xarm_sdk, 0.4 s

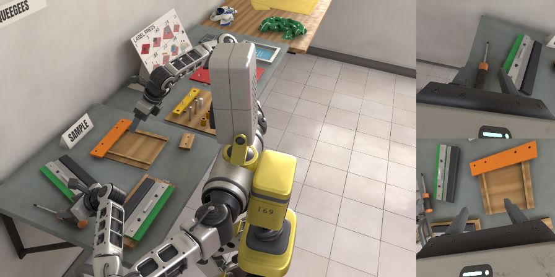R 426 -135 1023, 40 9 -91, -4 -99 -12, 80. L 511 201 922, 81 -8 -59, -9 -100 0, 59. Base. Camera -77 853 1861, 19 -75 -63, -96 -29 5
right.set_servo_cartesian([426.4, -135.1, 1022.7, -172.7, -23.1, -5.0])
right.set_gripper_position(615)
left.set_servo_cartesian([511.2, 200.9, 921.6, 179.6, -54.1, -5.1])
left.set_gripper_position(452)
base.move(0.0, 0.0, 0.0)

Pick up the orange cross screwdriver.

right.set_servo_cartesian([426.4, -135.0, 1022.7, -172.7, -23.1, -5.0])
left.set_servo_cartesian([511.9, 201.1, 885.5, 179.6, -53.9, -5.6])
left.set_gripper_position(383)
base.move(-0.1, 0.0, 0.0)
